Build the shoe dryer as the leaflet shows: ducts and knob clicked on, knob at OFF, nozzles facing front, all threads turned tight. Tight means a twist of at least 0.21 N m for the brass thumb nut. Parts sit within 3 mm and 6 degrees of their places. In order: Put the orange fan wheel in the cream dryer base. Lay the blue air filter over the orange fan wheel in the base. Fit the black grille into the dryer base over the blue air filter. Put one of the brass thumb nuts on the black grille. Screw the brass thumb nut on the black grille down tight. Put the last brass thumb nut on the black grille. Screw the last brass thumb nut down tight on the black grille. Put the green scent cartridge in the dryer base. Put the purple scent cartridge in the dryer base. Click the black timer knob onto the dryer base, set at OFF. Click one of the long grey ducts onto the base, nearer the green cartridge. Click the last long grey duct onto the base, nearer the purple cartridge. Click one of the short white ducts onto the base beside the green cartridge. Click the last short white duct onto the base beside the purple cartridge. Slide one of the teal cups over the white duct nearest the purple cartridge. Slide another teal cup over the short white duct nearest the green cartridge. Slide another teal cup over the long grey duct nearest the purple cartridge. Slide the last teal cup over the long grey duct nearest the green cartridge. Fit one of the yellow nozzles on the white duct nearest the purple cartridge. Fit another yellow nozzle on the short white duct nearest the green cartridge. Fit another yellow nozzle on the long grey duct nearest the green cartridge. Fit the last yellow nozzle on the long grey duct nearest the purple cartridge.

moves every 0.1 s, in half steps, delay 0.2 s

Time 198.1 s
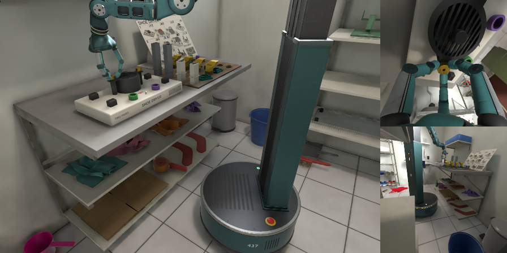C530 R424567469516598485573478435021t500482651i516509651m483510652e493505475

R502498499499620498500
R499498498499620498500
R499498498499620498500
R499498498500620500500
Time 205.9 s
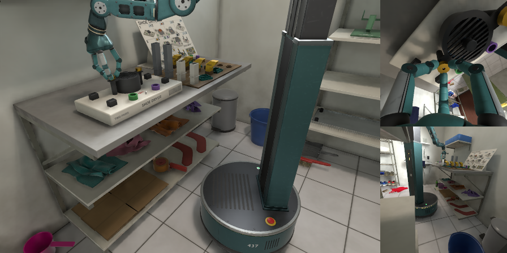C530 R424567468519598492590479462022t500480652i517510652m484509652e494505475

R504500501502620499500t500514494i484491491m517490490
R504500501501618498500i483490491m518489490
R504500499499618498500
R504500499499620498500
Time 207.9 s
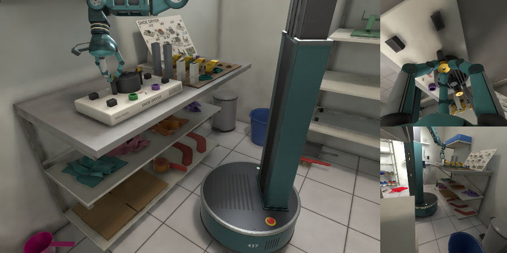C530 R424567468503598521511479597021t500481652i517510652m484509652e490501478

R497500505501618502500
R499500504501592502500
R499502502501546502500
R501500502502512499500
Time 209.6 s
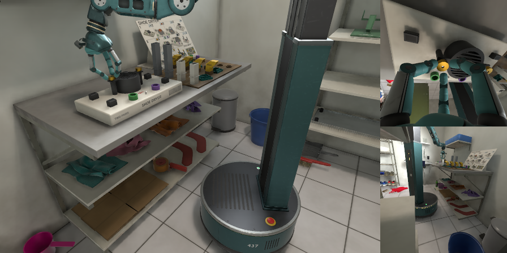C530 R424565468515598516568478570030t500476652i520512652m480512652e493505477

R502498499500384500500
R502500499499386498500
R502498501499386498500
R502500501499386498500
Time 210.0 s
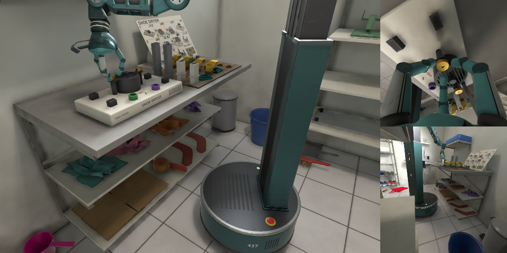C530 R424565468498598521491479597039t500472652i523514652m476514653e490500478

R502500501500386500500
R502498501498384501500
R501500502499384498500
R501500502499386498500
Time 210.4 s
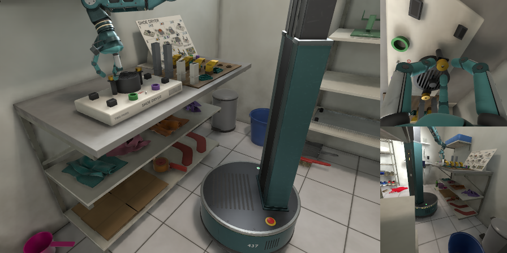C530 R424565468483598513421479557039t500472652i524514652m476514653e485494477

R501498502500386500500
R501500502500386500500
R498500501500384500500
R498500501500384500500
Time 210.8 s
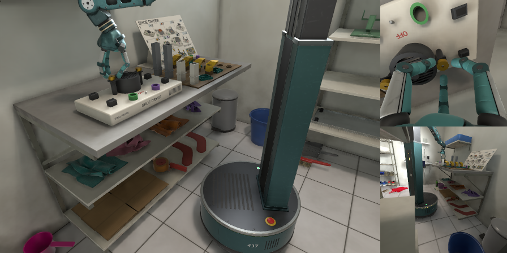C530 R424565469480598495405479479039t500472652i524514652m476514653e483490475

R498500501501386502500
R498500501501386502500
R498500501502386499500
R498500499502384499500
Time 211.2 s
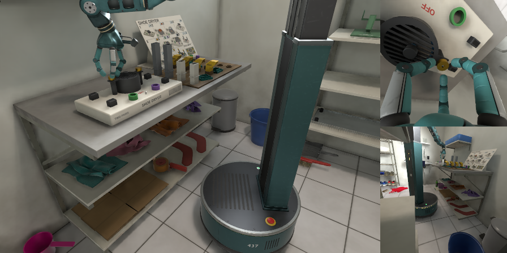C530 R424565469490598481454478414039t500472652i524514652m476514653e486495473

R498500499501410502500
R500502500501456502500
hold
hold
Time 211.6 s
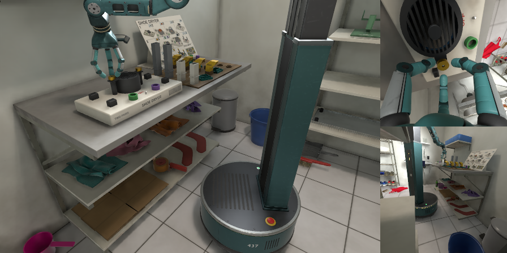C530 R424565469507598480528479406039t500472652i524514652m476514653e490500473

hold
hold
R502506501t500505500i496498500m505497500
R502510501t500511500i491495500m509495500
R502510501t500503499i496497499m505497498
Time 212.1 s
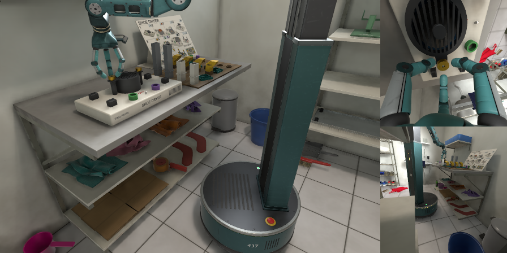C530 R424565469507598480533479408038t500472652i523514652m476514653e491501473

R500504500t500501500i499500500m502499500
Ri497498500
R500500500500506500500t500505499i494497498m506497498
R502500499500544500500t500508497i491495496m510494495
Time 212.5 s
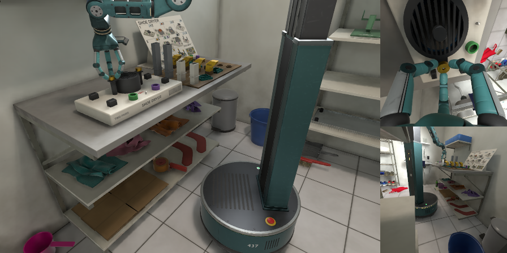C530 R424567469507598480532479408027t500478652i518511652m481511652e491502473

R502502499500584500500t500508497i491495496
R502500499500602500500t500509497i490494495m511494495
R504500499500606500500t500510496i488493494m512493494
R502500499499608498500t500511495i486492492m514492493
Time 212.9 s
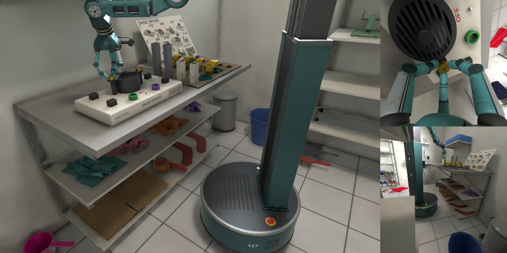C530 R424567469498598479493479402023t500480652i517510652m483510652e489499473

R501500498499608498500t500512494i484491491m516491491
R501500498500606500500t500513493i483490490m518490490
R501500498498606501500
R499500498498608501500t500513494
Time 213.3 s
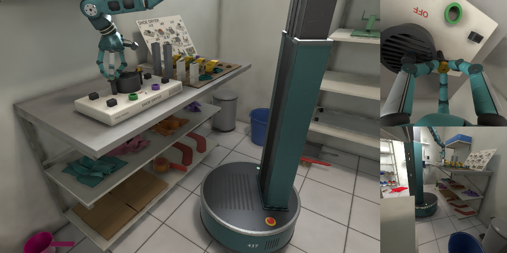C530 R425567469486598485432479429022t500481652i516509651m483510652e485492473

R499498498498608499500
R499498498498606499500
R498500499498606501500
R498500499500608500500
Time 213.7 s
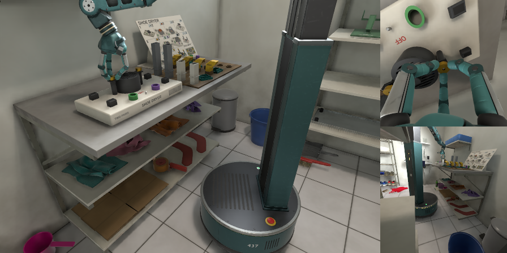C530 R425567468479598502402479508021t500481651i516509651m483510652e483489475

R498500501498600501500
R500500500498564501500
hold
hold
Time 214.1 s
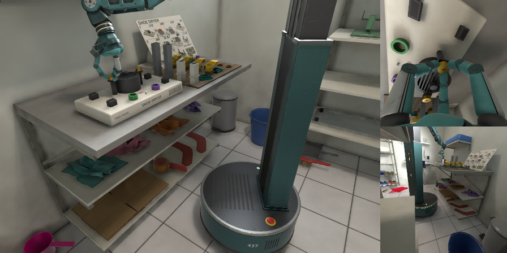C530 R425567468486598515433479571021t500481651i516509651m483510652e485493477

hold
R501498502t500507497i491495496m509495496
Rt500499500i499500500m501500500
R501498502i501500500m499500500
R501498502500494500500t500499500i501501500m499501500
R501496502500454500500t500499499i501501499m498501499
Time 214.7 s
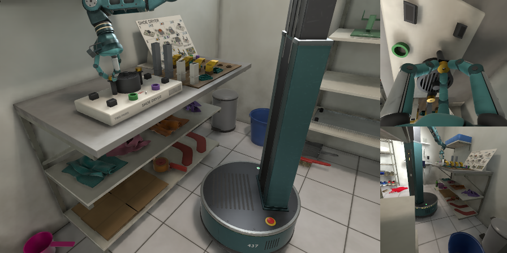C530 R425567468487598516436480574023t500480652i517510652m483510652e486494477

R501492502501410502500t500498500i502501500m498501500
R502494499501388502500t500497500i502501500m497502500
R502498499500384500500i503502500m497502500
R501500502499384498500t500498500i503502500m497502500
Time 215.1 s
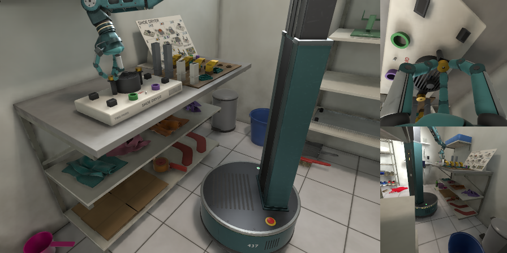C530 R425566468482598510415479548027t500478651i519511652m481511652e484493477

R501500502500386500500t500498501
R499498502500386500500i502501501m499501501
R500500500502384499500
R498500501502384499500
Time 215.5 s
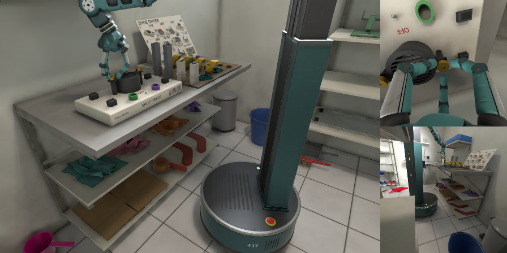C530 R424566468480598492408479468034t500475652i522513652m478513652e484491474

R498500501500386500500
R498500501500386500500
R498500499501384502500
R498500499501384502500
